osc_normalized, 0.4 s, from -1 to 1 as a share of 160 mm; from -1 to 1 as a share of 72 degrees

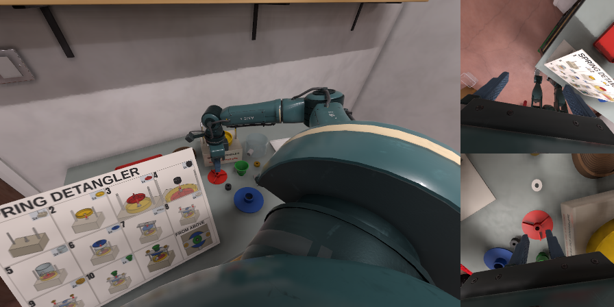R 422 -404 68, 0 0 -100, 79 -61 0, 34. L 464 230 390, 0 0 -100, 0 -100 0, 110. Base. Head -51 41. Camera 82 -65 550, 47 -58 -66, -78 -63 0

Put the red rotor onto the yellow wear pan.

[0.003, -0.004, -0.191, 0.000, 0.000, 0.000, 0.38, 0.000, 0.000, 0.000, 0.000, 0.000, 0.000, -1.00, 0.000, 0.000, 0.000, 0.000, 0.000]
